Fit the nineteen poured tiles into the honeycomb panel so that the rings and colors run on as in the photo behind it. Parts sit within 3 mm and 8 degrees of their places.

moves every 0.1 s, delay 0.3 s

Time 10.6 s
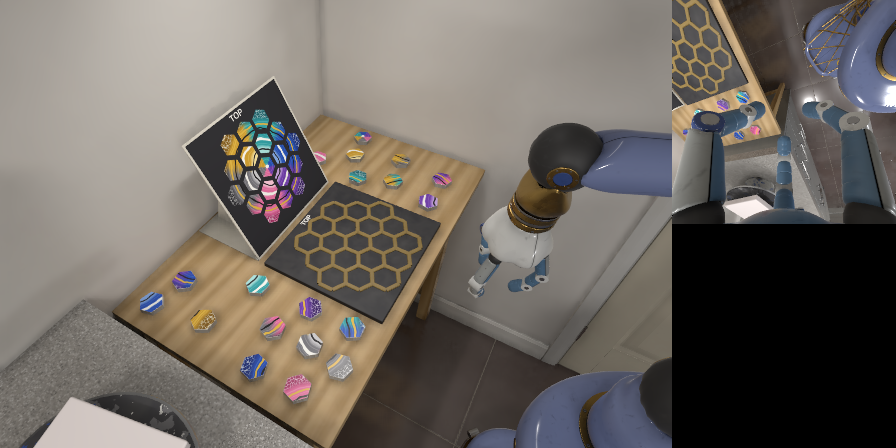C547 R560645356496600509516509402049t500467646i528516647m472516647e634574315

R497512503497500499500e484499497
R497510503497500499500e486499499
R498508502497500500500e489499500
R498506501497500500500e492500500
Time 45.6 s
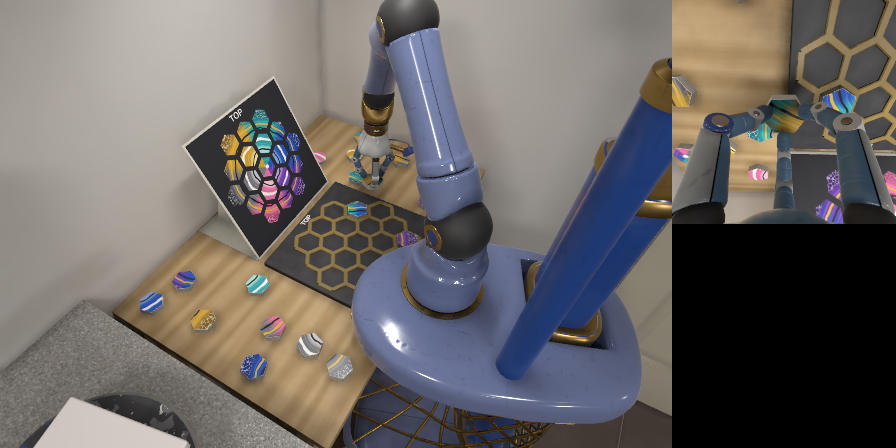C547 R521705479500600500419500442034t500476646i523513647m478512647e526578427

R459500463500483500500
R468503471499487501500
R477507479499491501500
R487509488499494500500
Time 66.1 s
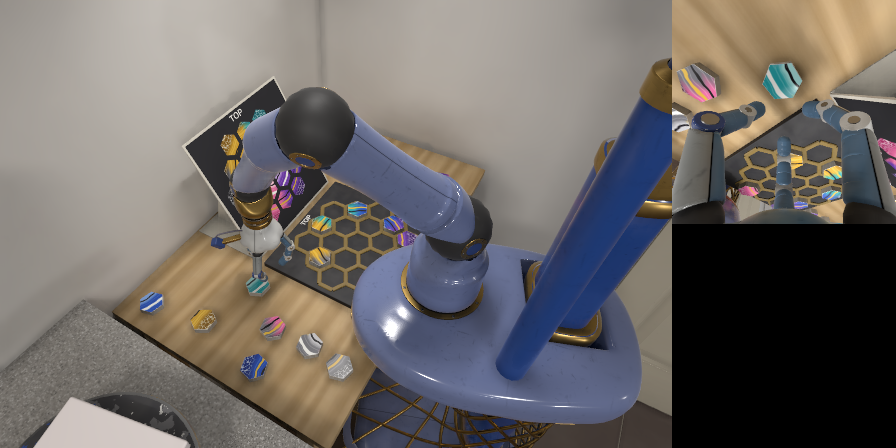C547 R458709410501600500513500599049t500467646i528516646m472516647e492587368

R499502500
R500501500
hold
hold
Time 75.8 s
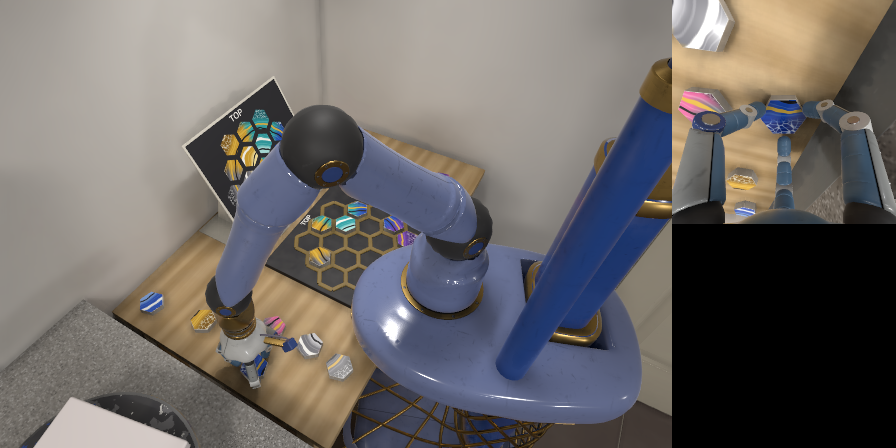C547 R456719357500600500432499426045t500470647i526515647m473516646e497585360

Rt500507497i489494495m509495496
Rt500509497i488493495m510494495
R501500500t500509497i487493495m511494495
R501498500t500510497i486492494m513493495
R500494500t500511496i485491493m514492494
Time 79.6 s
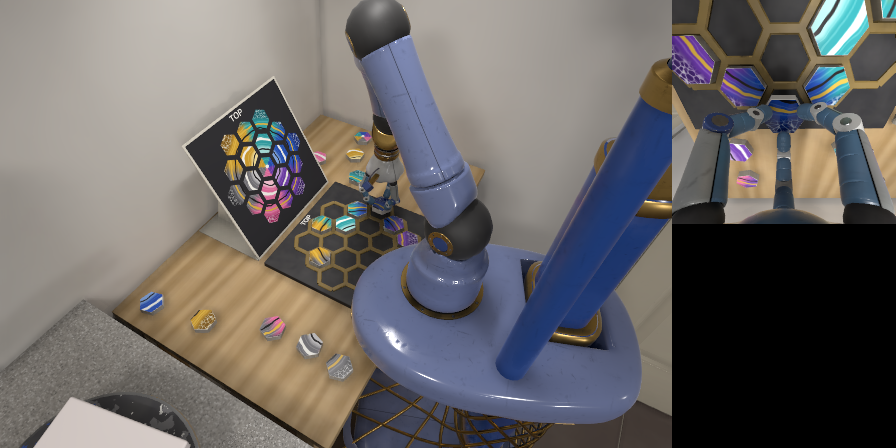C547 R531710465500600500451500587034t500476646i522513647m478512647e517579422

R499504500
R498508500
R498509500501499501500
R499507500
R501506500
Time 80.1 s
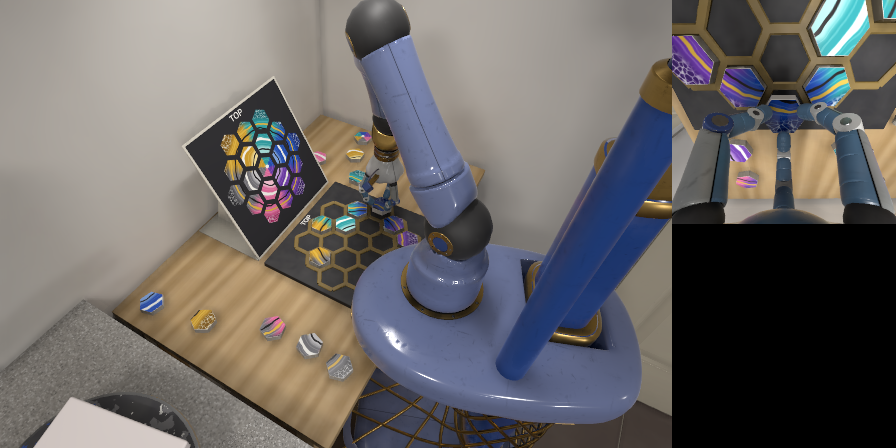C547 R530711465500600500451500587034t500476646i522513647m478512647e516580423

R500506500t500512496m515492493
R500504500t500508497i488493495m511494495
R500502500t500500499i497498498m503499498
R500501500t500495500i503502499m497502499
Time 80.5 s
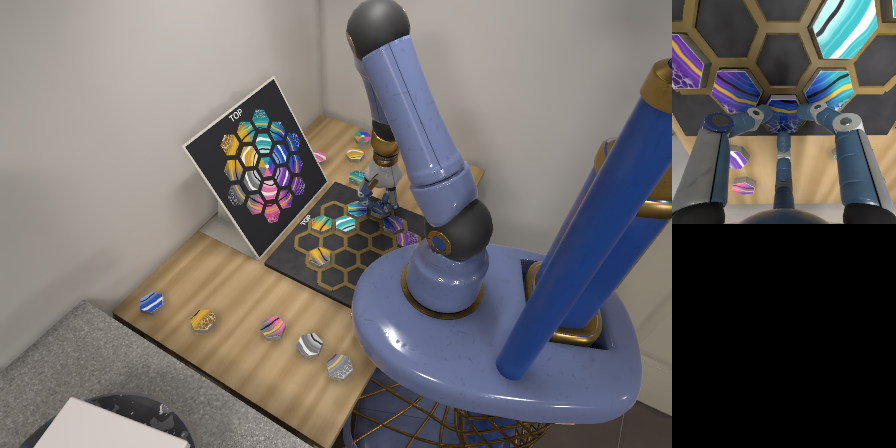C547 R530714465499600501450499587034t500476646i522513647m478513647e517581426

R500499500t500493501i504502500m496502500
R500496500t500493501i504503500m495503501
R500492500i502501501m497502501
R499488503t500499500i501500500m499501500
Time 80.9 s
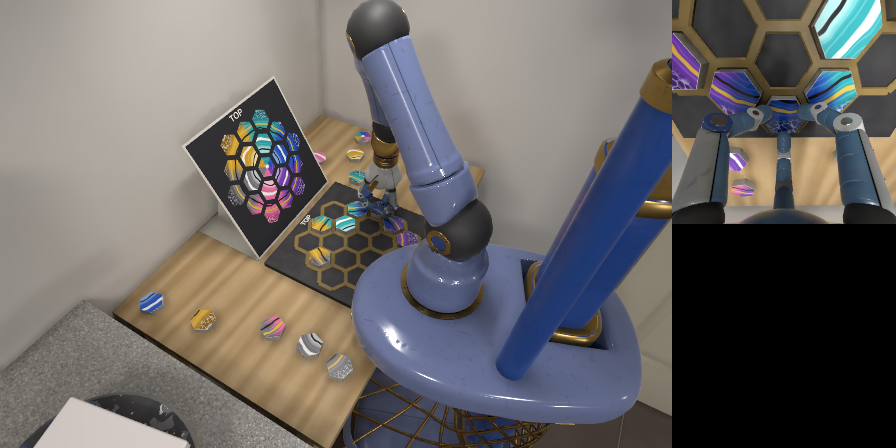C547 R530715465499600501450499587036t500475646i523513646m477513646e517581426

R497486507499501500500t500501500
R493486517
R489489527t500498500i502502500m498501500
R485494540500501500500
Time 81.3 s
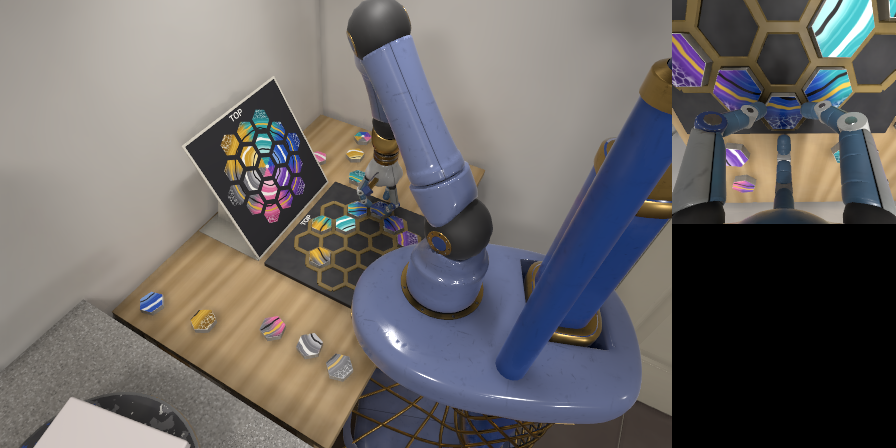C547 R530711466499600501451499587045t500469647i526515647m474515647e517579423

R482498550
R480500552500501500500
R481502549501501500500
R485508540501502500500e489527520
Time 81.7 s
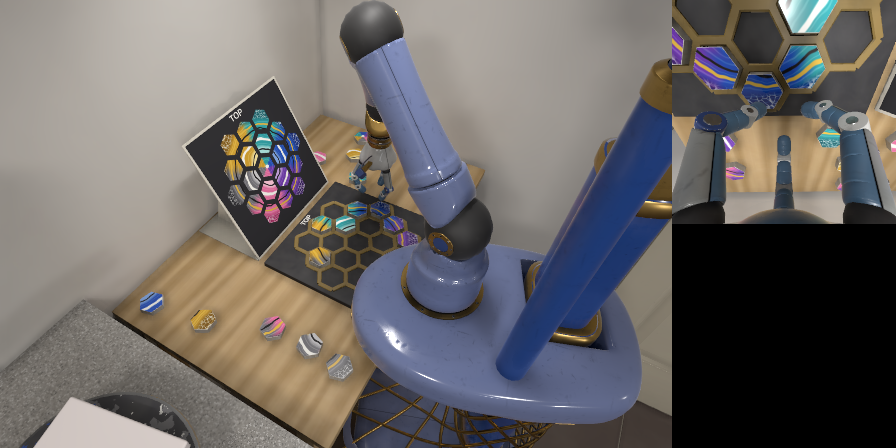C547 R525707479499600500452500588048t500468647i528516647m472516647e512585427

R489514529e491525518
R493513518
R496509510
R498504504
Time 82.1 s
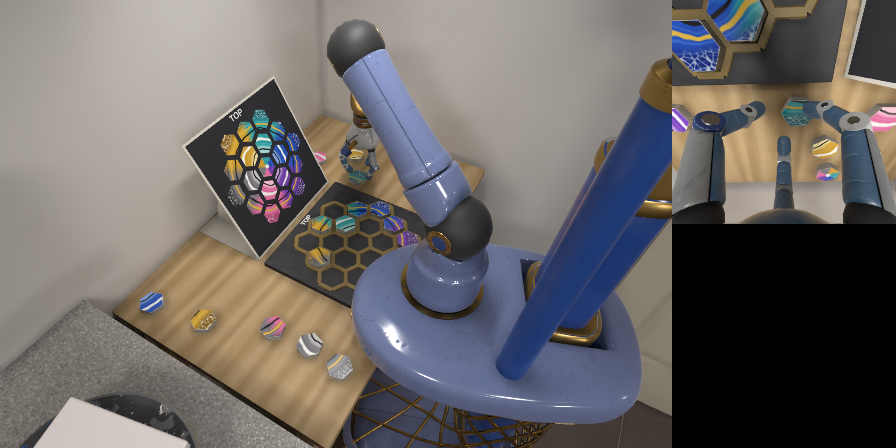C547 R518710499500600499454501589049t500467647i528517647m472516647e507597436

R499502502
hold
hold
hold
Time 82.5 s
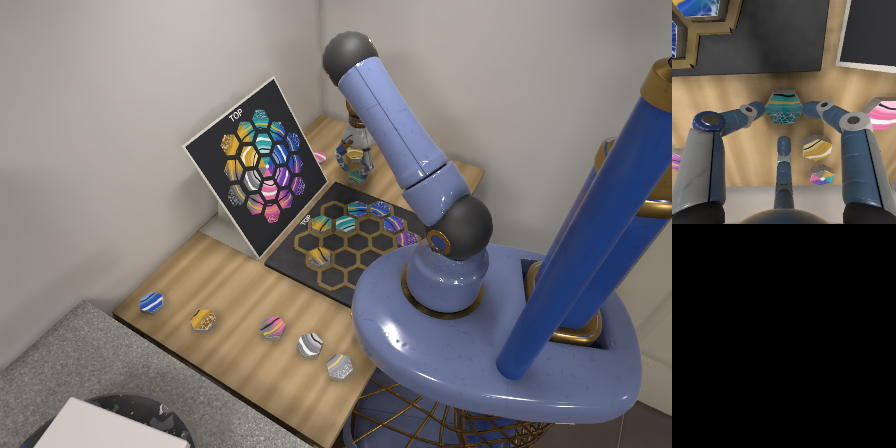C547 R517712502500600500454500589049t500467647i528517647m472516647e507599438

R501505501
R501511502
R500513501500501500500
R499511500
R500507500
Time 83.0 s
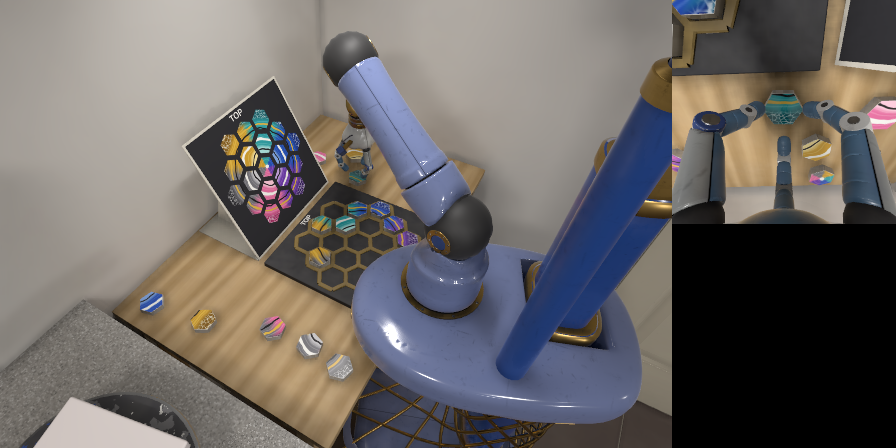C547 R517714502500600500454500589049t500467647i528517647m472516647e507601439

R500505501t500503500i497498500m502498500
Rt500509500i493495500m507496500
R500501500t500513500i489493500m510494500
Rt500499500i495497500m511494500
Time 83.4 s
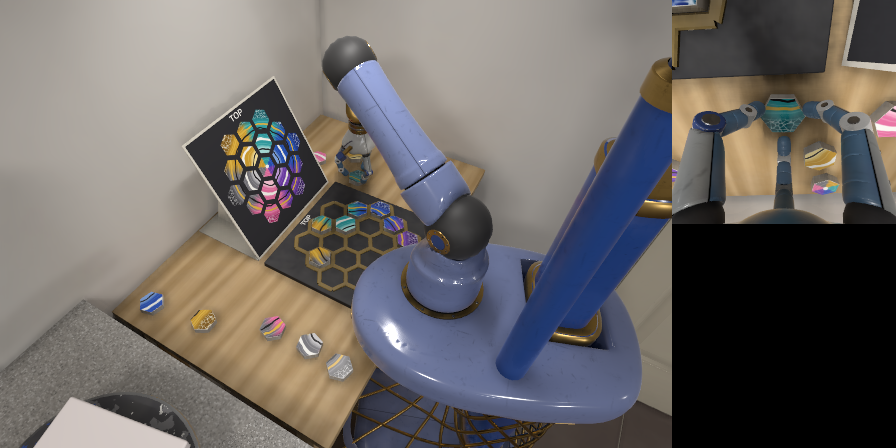C547 R517718502500600500455500589049t500467647i528517647m472516647e507603440

Rt500503498i495497498m504498498
Rt500508497i489494496m510494496
Rt500512497i487494495m510494495
R500500499i486493495m512494496
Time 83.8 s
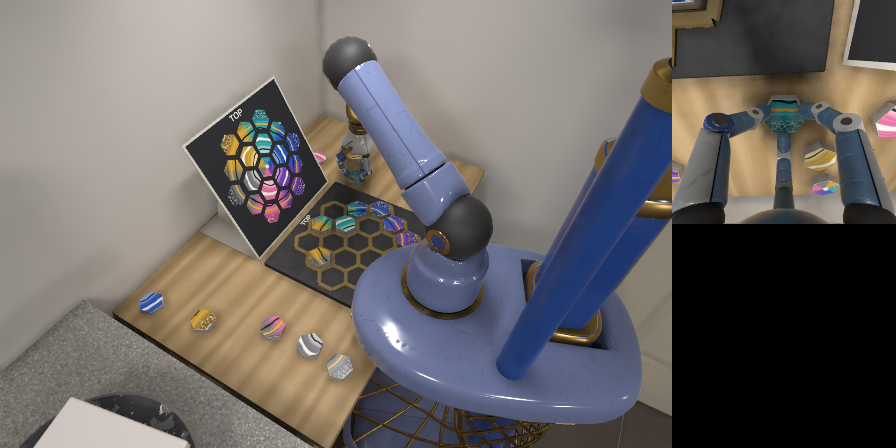C547 R517718503500600500455500589035t500474647i523513648m478512648e507603440

R500499499t500511497i485492494m513493495
R500495499t500511496i484491493m514492494
R500489499t500512495i483490492m515491493
R499483498500498500500m516491493
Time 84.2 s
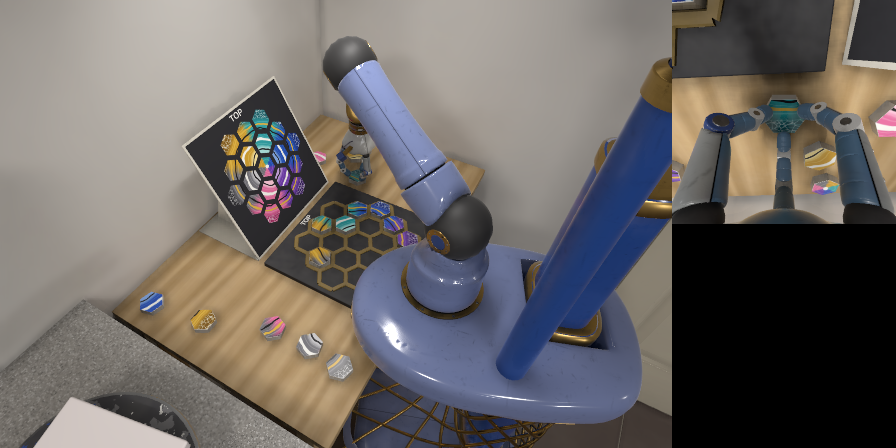C547 R517718502500600500455500589034t500476647i523513648m478512647e507603440

R497480495500495500500
R494479487500489500500
R491480479500483500500
R486483470500475500500
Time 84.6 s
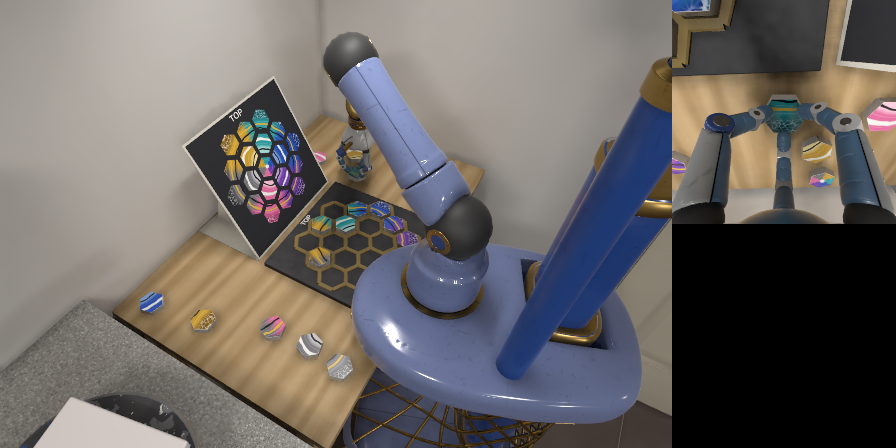C547 R516712501500600500452500588034t500476647i523513648m478512647e507598437

R483488463500468500500
R480493457499464500500
R480497455499462499500e502481474
R481500458500464499500e501485477
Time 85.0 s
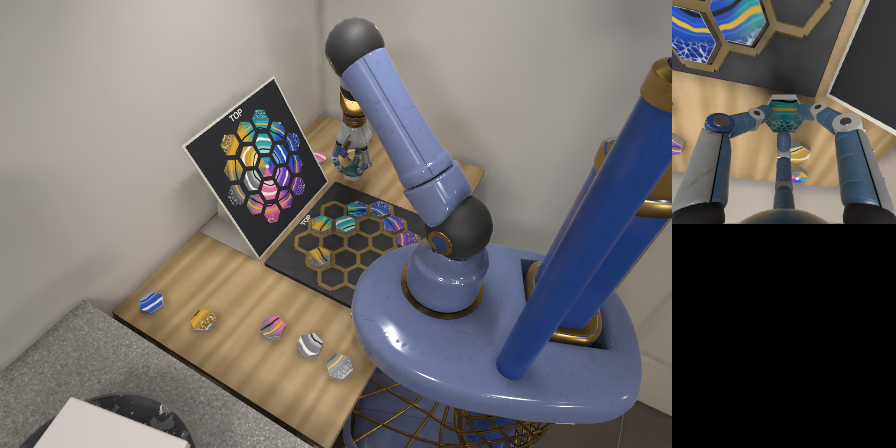C547 R511705490499600501425499566034t500476647i523513648m478512647e509588428

R482501462500468500500e503487481
R487503470499475500500
R490507478499482500500
R493508487499489500500
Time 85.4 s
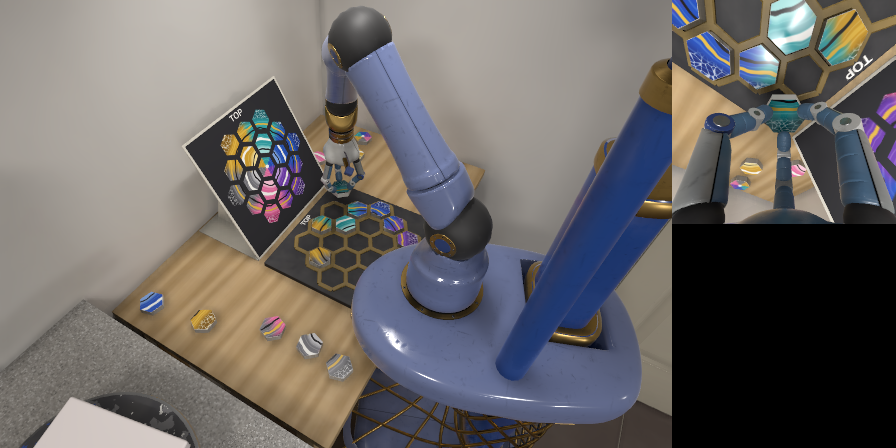C547 R502704473500600501402499521034t500477647i523513648m478512647e511581418

R497508493499494500500
R499506497
R500505499500499500500
hold
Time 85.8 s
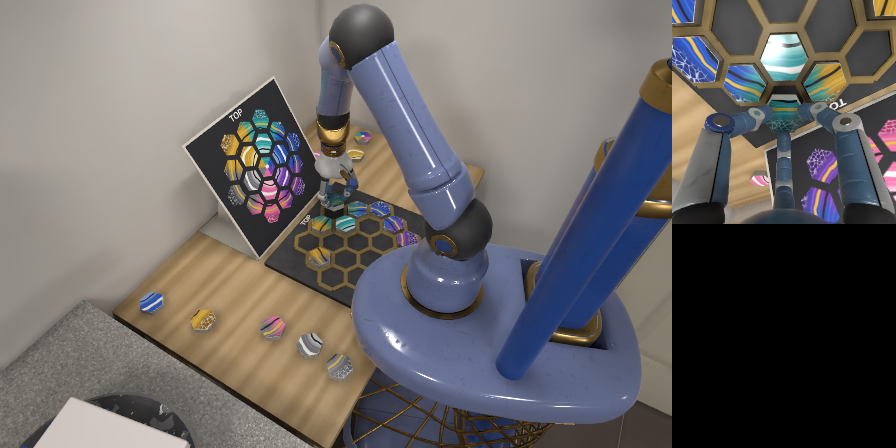C547 R499707466500600500400500502034t500476647i523513648m478512647e510580417

R500501500
hold
hold
R500507501
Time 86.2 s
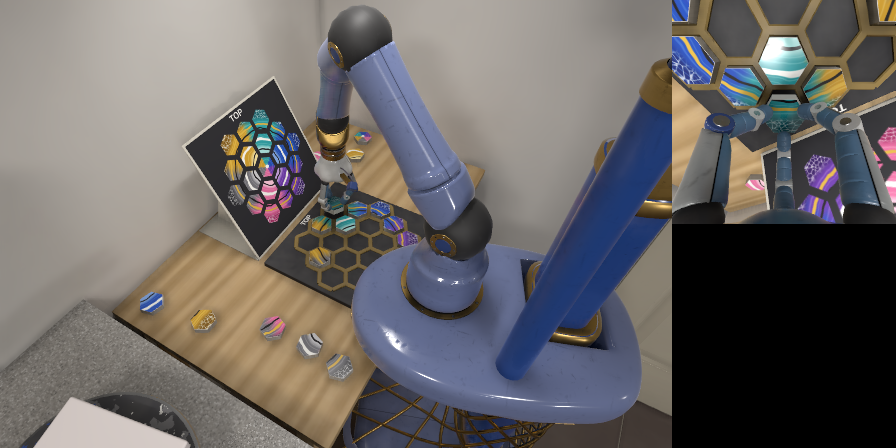C547 R499709466500600500400500501034t500476647i523513648m478512647e510581418

R500512501
R500512501
R500508500
R500507500
R500506500
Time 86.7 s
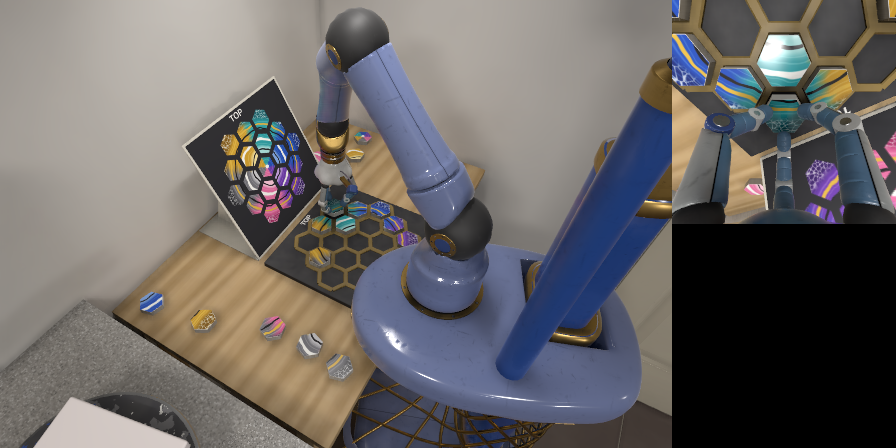C547 R499713466500600500400500501034t500476647i523513648m478512647e509583420

R500504500t500508496i487493494m511494494
R500504500t500500499i496498498m502499498
R500503500t500494500i502502499m496502499
R500501500t500493500i503502499m496503500
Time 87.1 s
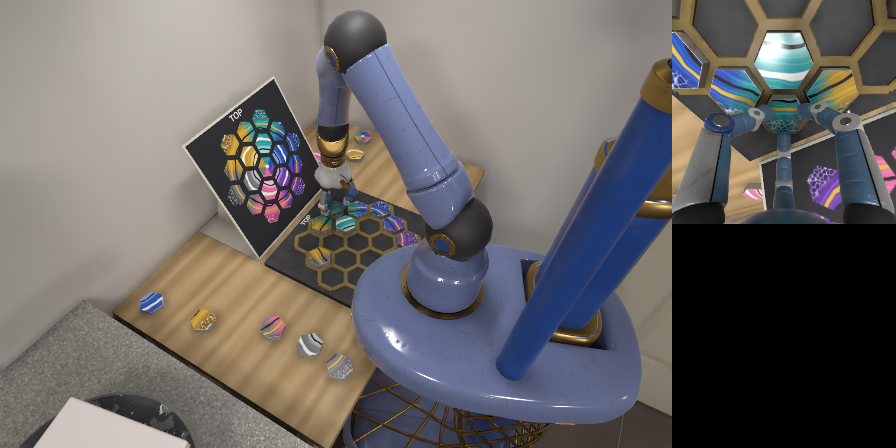C547 R499714466500600500400500501034t500476647i523513647m478512647e508584422

R500497500t500493501i504503500m495503501
R501493500t500493501
R501488503t500498500i501501500m499501500
R502486508500501500500t500501500
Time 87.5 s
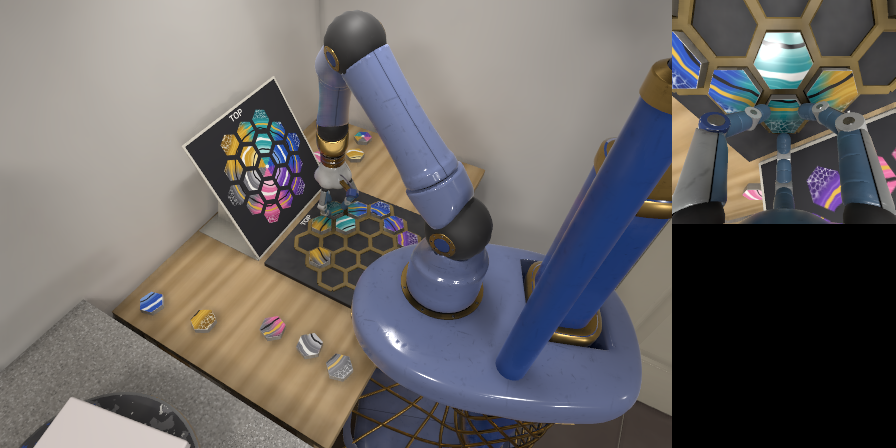C547 R499714466500600500400500501042t500471646i525514646m475514646e508584421

R504487517500504500500
R507489527500506500500t500499500i502501500m498501500
R510493540500509500500
R512497550500511500500
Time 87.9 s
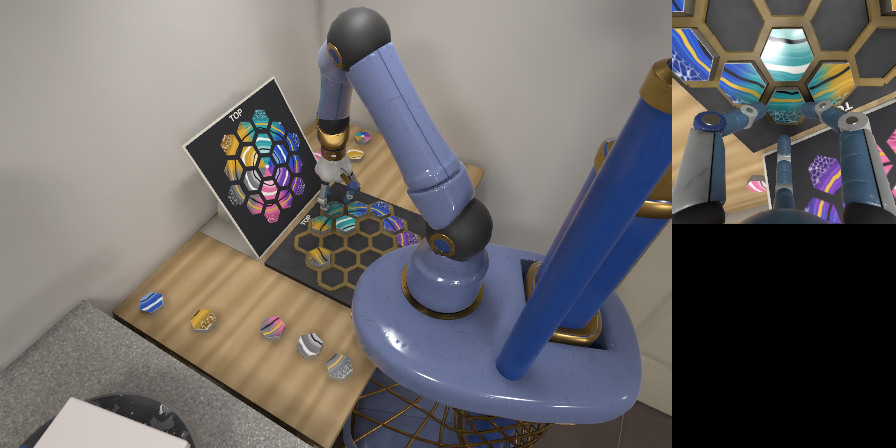C547 R500709470500600500400500503045t500469647i526515646m474515647e510582420

R514500557500513500500e498524529
R515500560500514500500e499528531
R516500561501514500500e503530533
R516500561501514500500e507532534
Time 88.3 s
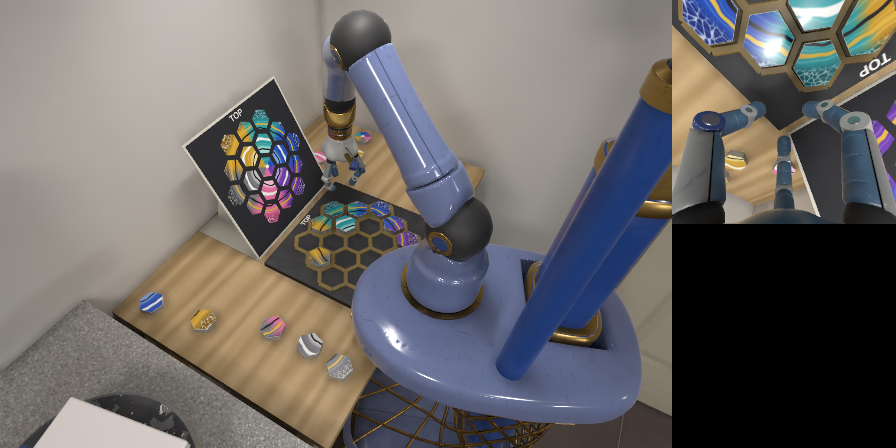C547 R505707489500600500402500518049t500468647i528516646m472516647e510589430

R515500557501513501500e509533532
R513502550501512501500
R510508540501509501500
R507514529501506500500
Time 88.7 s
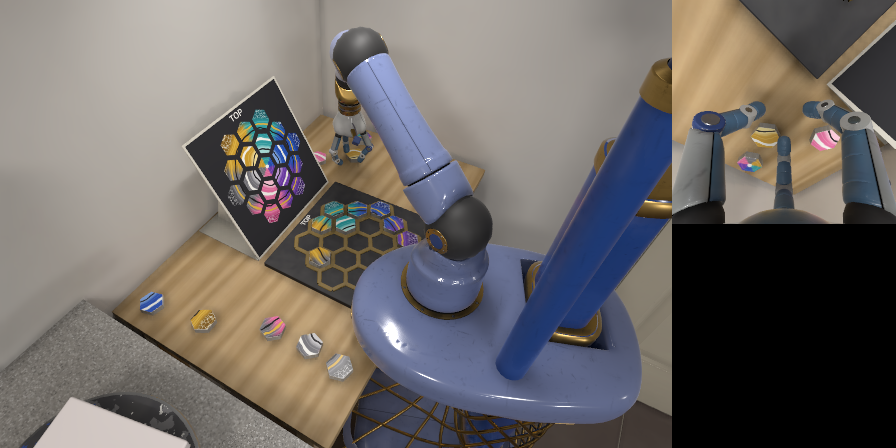C547 R512707514500600499407501537049t500468647i528516646m472516647e512603444

R504513518501504500500
R502509510
R501504504501501501500
hold
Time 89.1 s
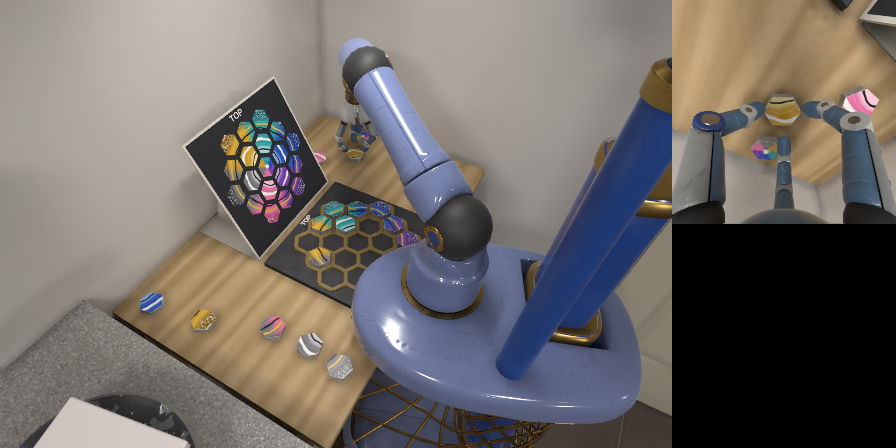C547 R515712527500600499412501547049t500468647i528516646m472516647e516615453

hold
R500500500
hold
R500503500
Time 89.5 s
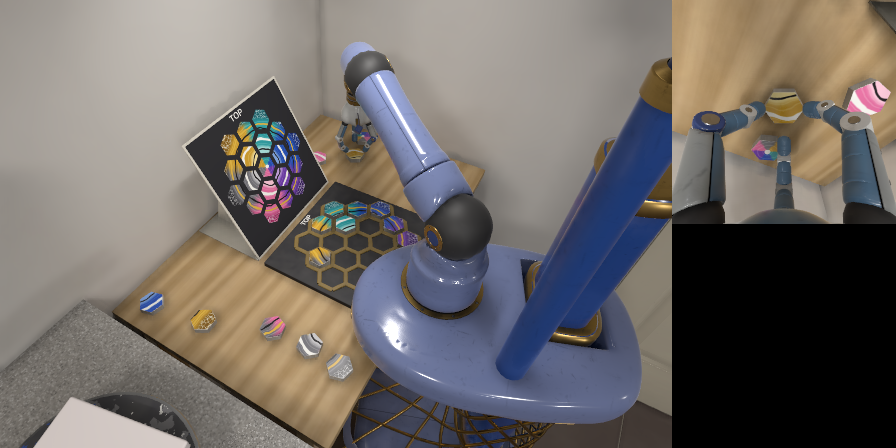C547 R516713528500600500412500547049t500468647i528516646m472516647e517616454

R499507499501501499500
R499510499
R499511499
R500509500
R500506500
